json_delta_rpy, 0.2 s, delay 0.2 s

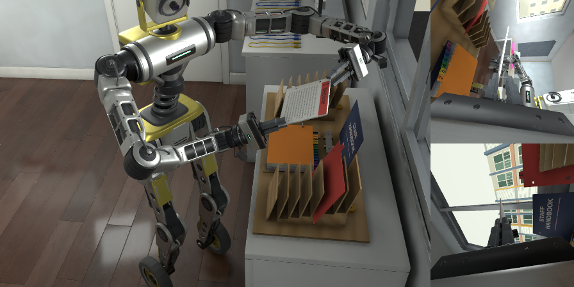R 459 91 1083, 70 60 39, 33 21 -92, 3. L 473 302 1144, -9 -96 -27, -34 -23 91, 17. Base. Camera 1175 -778 1894, -60 51 -62, 67 74 -5

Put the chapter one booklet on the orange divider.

{"right": {"position": {"x": -5.6, "y": -4.7, "z": -28.1}, "rotation": {"roll": -5.0, "pitch": 4.6, "yaw": 1.3}, "grip": 0.00}, "left": {"position": {"x": -21.2, "y": 11.5, "z": 3.2}, "rotation": {"roll": 4.9, "pitch": -3.1, "yaw": -1.3}}}
